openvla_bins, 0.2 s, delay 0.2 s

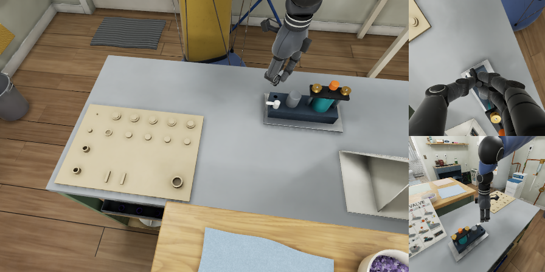R 219 -179 718, 2 48 88, 66 -67 35, 3, tips 0 -14 175, 15 11 177, -15 13 177. Base. Camera 704, -2 -48 -88

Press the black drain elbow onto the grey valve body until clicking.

130 135 141 128 128 128 0 128 128 128 128 128 128 128 128 128 128 128 128
